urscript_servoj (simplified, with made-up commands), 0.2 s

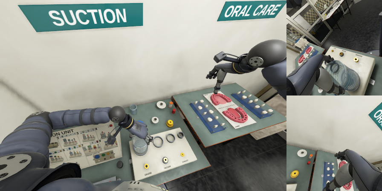R joints 74 54 -52 109 61 -91 45, 564 -258 1228, 0 1 -100, 100 1 0, 96, tips 15 -12 123, 21 106 124, 4 106 125, -13 107 122, -28 104 102. L joints 45 50 -74 130 71 -58 -24, 310 68 980, 0 0 -100, 8 100 0, 83, tips 16 3 125, 24 -95 125, 6 -96 126, -10 -43 56, -22 -42 51. Torso joints 828. Base. Camera 129 15 1539, 67 13 -73, 19 -98 0
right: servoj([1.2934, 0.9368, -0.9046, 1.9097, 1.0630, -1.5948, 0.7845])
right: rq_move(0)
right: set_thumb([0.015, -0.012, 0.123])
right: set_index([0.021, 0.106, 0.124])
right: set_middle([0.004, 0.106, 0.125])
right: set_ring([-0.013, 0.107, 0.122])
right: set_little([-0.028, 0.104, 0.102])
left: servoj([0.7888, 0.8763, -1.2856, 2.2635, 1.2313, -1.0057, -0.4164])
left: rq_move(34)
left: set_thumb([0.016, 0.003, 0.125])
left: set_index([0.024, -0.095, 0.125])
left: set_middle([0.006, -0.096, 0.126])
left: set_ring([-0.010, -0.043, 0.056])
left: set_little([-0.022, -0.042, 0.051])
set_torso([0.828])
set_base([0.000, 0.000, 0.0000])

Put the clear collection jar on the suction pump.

left: servoj([0.7798, 0.8741, -1.2909, 2.2535, 1.2232, -0.9971, -0.4241])
left: rq_move(73)
left: set_thumb([0.017, -0.019, 0.126])
left: set_index([0.023, -0.083, 0.126])
left: set_middle([0.006, -0.084, 0.125])
